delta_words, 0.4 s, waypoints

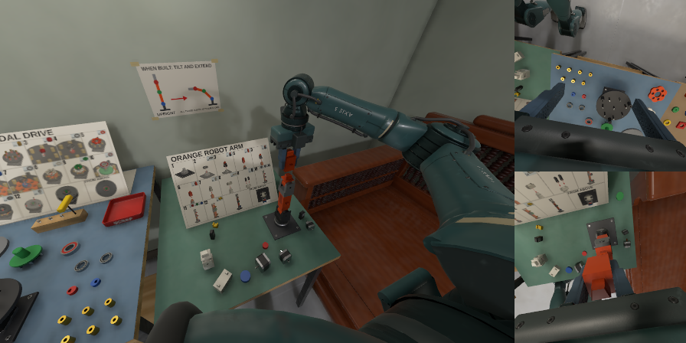R 94 306 429, -1 100 0, 92 1 39, 32. L -456 242 -6, 0 100 0, -93 0 -37, 110. Base. Head -22 38. Camera 621, 0 62 79, 100 0 0

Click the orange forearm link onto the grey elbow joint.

R right 7 down 15 away 4 cw 1 close 32 L right 0 B500500500 E500500
